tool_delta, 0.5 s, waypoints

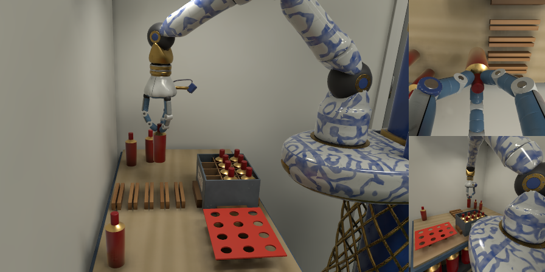R -117 289 972, -1 100 0, -38 -1 -92, 10, tips 0 -12 146, 12 7 146, -12 6 146. Base. Camera 485, 1 31 95, 100 -4 0

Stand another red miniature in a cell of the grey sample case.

R635524458501501500490t500511494i485491491m515491491 B500500500
